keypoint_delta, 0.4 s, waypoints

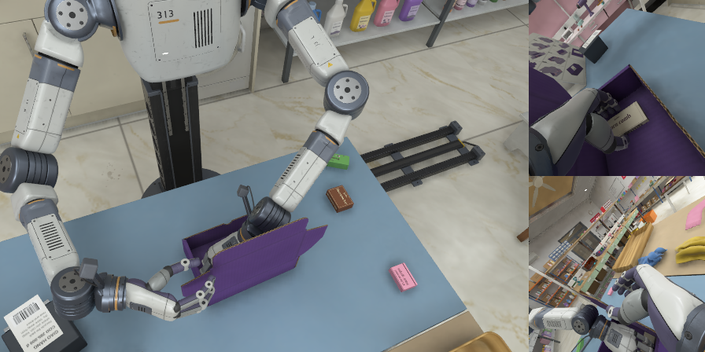R -51 761 305, 74 13 66, 66 5 -75, 30, tips 15 25 125, 21 69 125, 4 69 126, -13 69 121, -27 72 110. L -15 1003 426, 0 100 0, 90 0 45, 53, tips 15 -13 124, 21 -80 126, 4 -82 126, -12 -80 122, -27 -82 109. Base. Camera 1856, 7 81 57, 100 -9 0

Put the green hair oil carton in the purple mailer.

R500500500497499504503500498t500500500i500500500m500500500r500500500l500500500 L519421540495499503508500498t500500500i500500500m500500499r500499500l500499500 B500500500
